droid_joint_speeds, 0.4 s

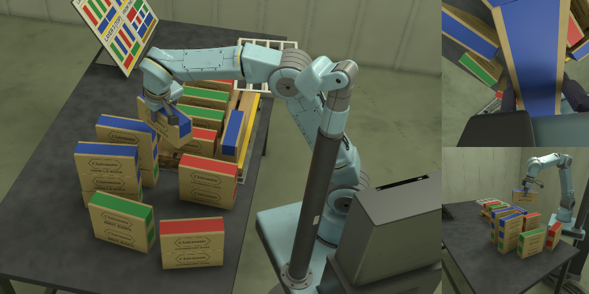R joints -58 24 1 79 -29 81 12, 361 465 1076, 15 7 -99, 44 -90 0, 57. Torso joints 438. Base. Camera -735 663 2072, 66 -24 -71, -31 -95 3

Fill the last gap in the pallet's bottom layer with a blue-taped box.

[0.31, -0.11, -0.17, 0.18, 0.09, -0.08, 0.07, 0.35, 0.000, 0.000, 0.000, 0.000]
